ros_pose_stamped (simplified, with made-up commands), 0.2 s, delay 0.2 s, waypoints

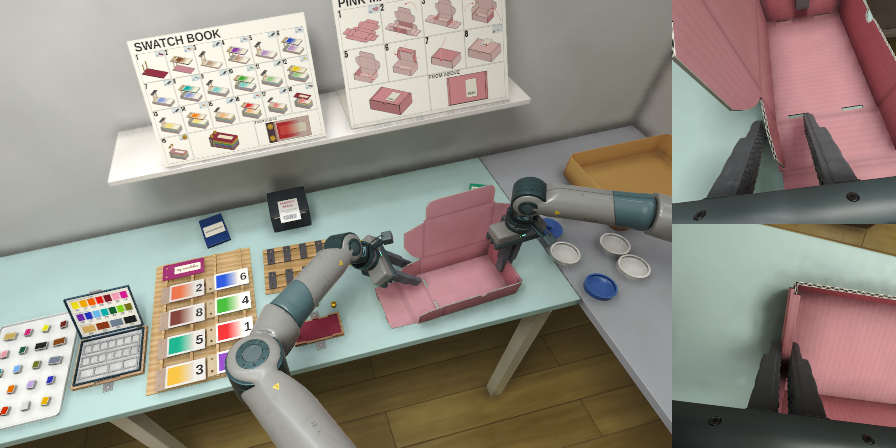R 650 -234 818, 0 0 -100, 0 100 0, 8. L 705 8 820, 0 -71 -71, -100 0 0, 46. Base. Camera 118 321 1763, 65 -14 -75, -28 -96 -7
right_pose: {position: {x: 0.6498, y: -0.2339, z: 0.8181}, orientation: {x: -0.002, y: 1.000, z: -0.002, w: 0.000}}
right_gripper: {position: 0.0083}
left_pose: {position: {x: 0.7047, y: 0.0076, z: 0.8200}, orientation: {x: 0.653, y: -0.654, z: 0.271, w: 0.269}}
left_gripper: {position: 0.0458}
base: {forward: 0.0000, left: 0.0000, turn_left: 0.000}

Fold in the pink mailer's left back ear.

right_pose: {position: {x: 0.6500, y: -0.2332, z: 0.8100}, orientation: {x: 0.001, y: 1.000, z: 0.003, w: 0.000}}
right_gripper: {position: 0.0002}
left_pose: {position: {x: 0.6596, y: 0.0041, z: 0.8226}, orientation: {x: 0.631, y: -0.655, z: 0.325, w: 0.259}}
base: {forward: 0.0001, left: 0.0002, turn_left: 0.000}
